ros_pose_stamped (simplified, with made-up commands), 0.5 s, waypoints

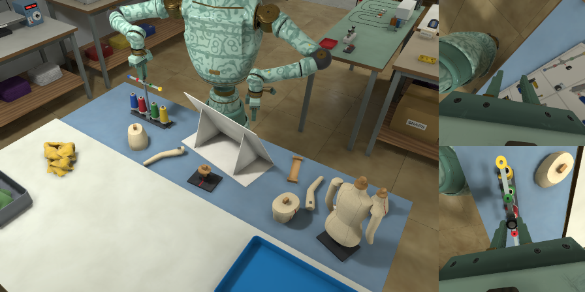R 345 -306 267, 0 0 -100, 98 -18 0, 22. L 295 261 132, 0 0 -100, 96 27 0, 37. Base. Camera 1631 592 1135, -70 -27 -66, -36 93 0
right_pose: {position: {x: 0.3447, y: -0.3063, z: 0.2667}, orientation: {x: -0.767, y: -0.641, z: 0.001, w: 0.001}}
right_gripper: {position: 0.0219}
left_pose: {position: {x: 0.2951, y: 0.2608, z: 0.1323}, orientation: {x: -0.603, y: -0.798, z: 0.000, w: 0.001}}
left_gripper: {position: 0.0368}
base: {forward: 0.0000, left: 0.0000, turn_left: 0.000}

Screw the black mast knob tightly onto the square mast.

right_pose: {position: {x: 0.3442, y: -0.3054, z: 0.2579}, orientation: {x: -0.768, y: -0.640, z: 0.001, w: 0.001}}
right_gripper: {position: 0.0004}
left_pose: {position: {x: 0.2950, y: 0.2609, z: 0.1323}, orientation: {x: -0.603, y: -0.798, z: 0.001, w: -0.002}}
base: {forward: 0.0000, left: -0.0003, turn_left: 0.000}
